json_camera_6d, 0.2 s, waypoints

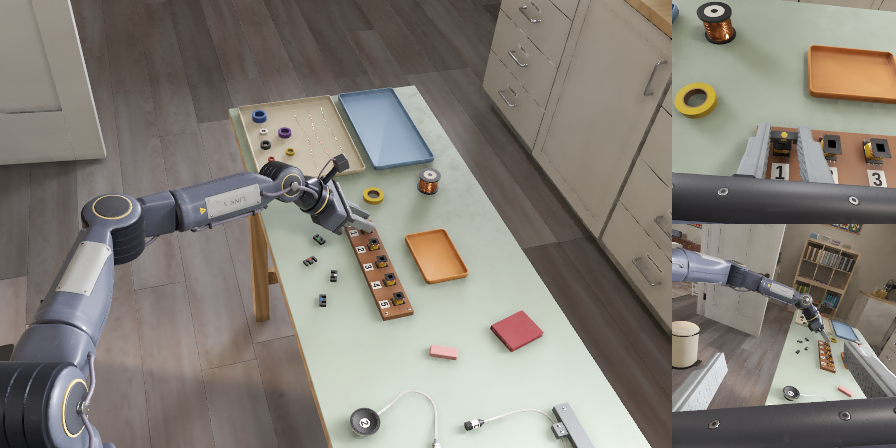R 76 321 750, -40 -60 69, 86 -50 6, 110. L 60 -6 1397, 72 32 62, 28 68 -67, 24. Camera 1013, 5 -71 -70
{"right": {"position": [0.076, 0.321, 0.750], "rotation": [-0.307, -0.620, -0.722, 0.862, -0.503, 0.064], "gripper": 0.110}, "left": {"position": [0.060, -0.006, 1.397], "rotation": [0.639, -0.657, -0.399, 0.280, 0.683, -0.675], "gripper": 0.024}}

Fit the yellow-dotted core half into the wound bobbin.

{"right": {"position": [0.076, 0.321, 0.750], "rotation": [-0.308, -0.619, -0.723, 0.862, -0.503, 0.063], "gripper": 0.110}, "left": {"position": [0.060, -0.003, 1.401], "rotation": [0.640, -0.657, -0.399, 0.280, 0.683, -0.675], "gripper": 0.014}}
